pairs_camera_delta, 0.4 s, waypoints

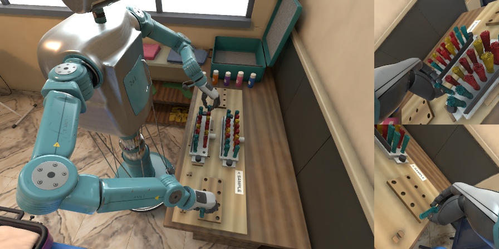R 55 296 700, 0 67 74, 100 -4 3, 17, tips 15 30 124, 22 63 126, 4 61 126. L 116 -90 1017, 1 67 74, -93 -27 25, 12, tips 15 -31 124, 21 -58 125, 4 -60 125. Base. Camera 1628, -1 -67 -74

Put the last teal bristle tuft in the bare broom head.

R: position x=+0 y=+0 z=+1 rotation rx=-0.1 ry=+0.4 rz=-0.3 grip=-17 thumb thumb_x=+0 thumb_y=+8 thumb_z=-2 index index_x=-1 index_y=-6 index_z=-2 middle middle_x=+0 middle_y=-5 middle_z=-1 | L: position x=+0 y=+5 z=+6 rotation rx=+0.0 ry=+0.1 rz=+0.1 grip=-12 thumb thumb_x=+1 thumb_y=-12 thumb_z=-3 index index_x=-1 index_y=+8 index_z=-3 middle middle_x=+0 middle_y=+5 middle_z=-2
